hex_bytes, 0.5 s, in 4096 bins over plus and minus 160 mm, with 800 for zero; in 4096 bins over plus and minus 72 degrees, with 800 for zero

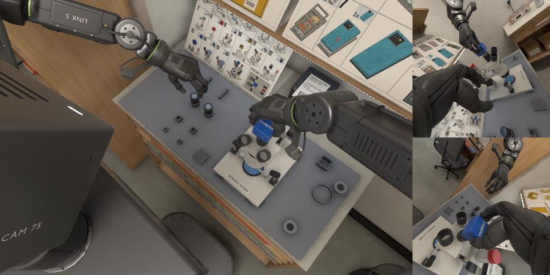R 109 587 293, 4 100 4, -75 0 66, 39, tips 13 14 104, 20 65 106, 5 65 105, -8 36 47, -18 35 42. L -66 612 414, 24 97 -9, -90 26 34, 40, tips 13 -12 104, 20 -66 105, 5 -65 105, -8 -34 55, -18 -33 50. Base. Camera 883, -4 91 42, 100 5 0

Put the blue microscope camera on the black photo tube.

7FE8027A2800800800B3E8008008008008008008008008008008008008008008007FC7FF8038008008007DE800800800800800800800800800800800800800800800800800800
